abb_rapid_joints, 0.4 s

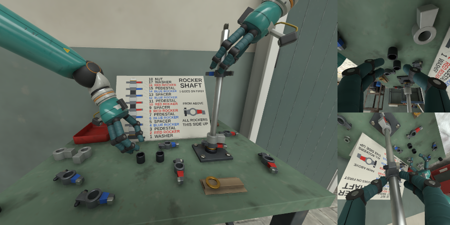R joints -18 129 47 111 132 -40 -105, 515 -190 281, 33 51 -79, -76 64 10, 27, tips 0 -21 146, 12 18 145, -12 28 146. L joints 119 56 -113 93 -41 40 15, 501 59 64, -15 -51 -85, 96 -28 -1, 37, tips 0 28 145, 12 -27 146, -12 -27 147. Torso joints 382. Base. Head -6 17. Camera 188 -9 252, 95 -10 -29, -10 -99 0
T_ROB_R: MoveAbsJ [-17.9,129.1,47.0,110.6,131.9,-40.1,-105.3], vmax, fine, tool0;
T_ROB_R: g_MoveTo 26.9;
T_ROB_R: Set_thumb [0.0,-21.0,146.0];
T_ROB_R: Set_index [11.5,17.8,145.0];
T_ROB_R: Set_middle [-11.5,28.1,146.3];
T_ROB_L: MoveAbsJ [118.6,55.8,-112.8,93.1,-41.1,40.4,14.7], vmax, fine, tool0;
T_ROB_L: g_MoveTo 37.4;
T_ROB_L: Set_thumb [0.0,27.6,145.3];
T_ROB_L: Set_index [11.5,-26.9,146.4];
T_ROB_L: Set_middle [-11.5,-26.8,146.7];
Set_torso [382.0];
Set_base [0.0,0.0,0.0];
Set_head [-5.8,16.7];

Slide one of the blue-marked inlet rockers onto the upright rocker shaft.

T_ROB_R: MoveAbsJ [-32.0,133.5,44.2,112.6,128.7,-23.3,-109.4], vmax, fine, tool0;
T_ROB_R: g_MoveTo 12.2;
T_ROB_R: Set_thumb [0.0,-7.6,141.3];
T_ROB_R: Set_index [11.5,2.4,139.1];
T_ROB_R: Set_middle [-11.5,28.3,146.3];
T_ROB_L: g_MoveTo 37.8;
T_ROB_L: Set_thumb [0.0,27.2,145.1];
T_ROB_L: Set_index [11.5,-27.0,146.2];
T_ROB_L: Set_middle [-11.5,-26.3,146.6];
